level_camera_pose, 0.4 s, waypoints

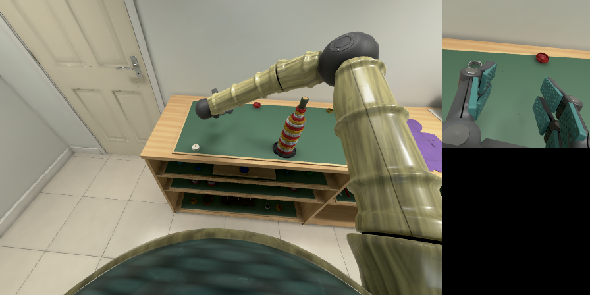R 23 534 783, 39 47 79, 90 0 -44, 63. Base. Camera 688, 0 74 67, 100 0 0
R506633446539547579590500456063 B500500500

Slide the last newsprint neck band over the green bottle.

R485644467553547570580501439063
